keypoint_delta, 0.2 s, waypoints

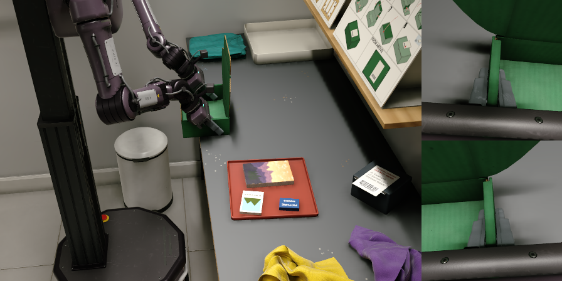R -13 1048 1557, 62 78 5, 8 0 -100, 9. L -31 1047 1781, 63 77 6, 9 0 -100, 9. Base. Camera 1870, -2 57 82, 100 4 0

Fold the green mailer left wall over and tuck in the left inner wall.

R498504499506496495506495504 L499504498502498503503498494 B500500500
